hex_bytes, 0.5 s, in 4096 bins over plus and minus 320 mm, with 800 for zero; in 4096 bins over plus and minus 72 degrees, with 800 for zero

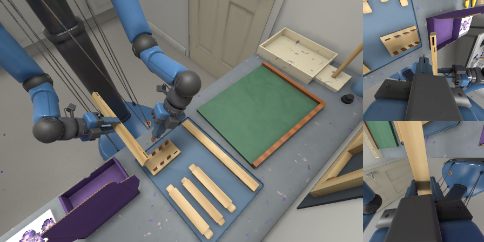R -291 628 354, 54 71 46, -54 71 -46, 36. L -112 582 290, -51 81 -29, -79 -57 -22, 2. Base. Camera 776, -4 86 50, 100 4 0

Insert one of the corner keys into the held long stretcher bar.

800800800800800800FFF8048A484F72C8D2616FFF800800800
